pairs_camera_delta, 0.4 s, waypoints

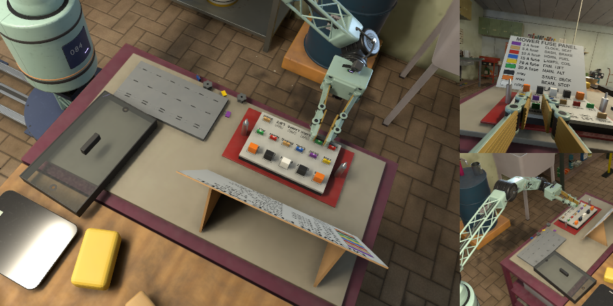R 253 -51 1059, -43 82 -38, -90 -41 14, 26. Base. Camera 1800, 8 -49 -87

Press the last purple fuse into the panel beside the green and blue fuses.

position x=-4 y=-29 z=-45 rotation rx=-0.4 ry=+7.4 rz=-1.9 | base forward=+0 left=+0 turn_left=+0.0
